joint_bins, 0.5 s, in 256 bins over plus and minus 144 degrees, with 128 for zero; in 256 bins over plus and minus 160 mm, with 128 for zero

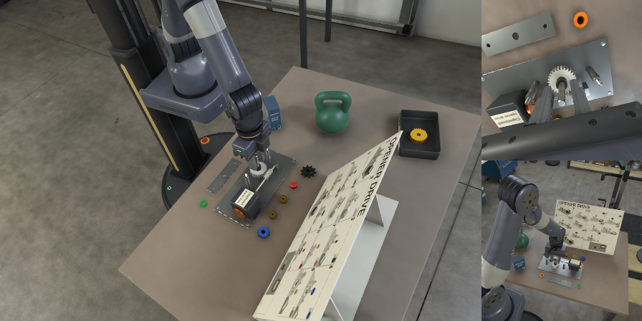R joints 31 39 102 0 38 -25, 400 -205 802, 0 -1 -100, 10 100 -1, 29. Torso joints 451. Base. Camera 754 -677 1541, -42 48 -77, 86 48 -17

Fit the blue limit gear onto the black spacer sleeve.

131 127 119 128 138 125 99 128 128 128 128
